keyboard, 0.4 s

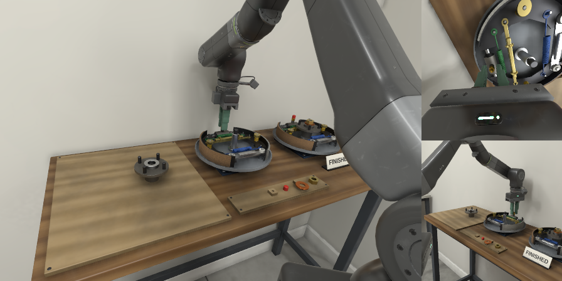R 69 307 768, 0 100 0, 25 0 -97, 20. Base. Camera 386, 4 43 90, 100 -9 0

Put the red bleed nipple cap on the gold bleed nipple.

> a1 r1
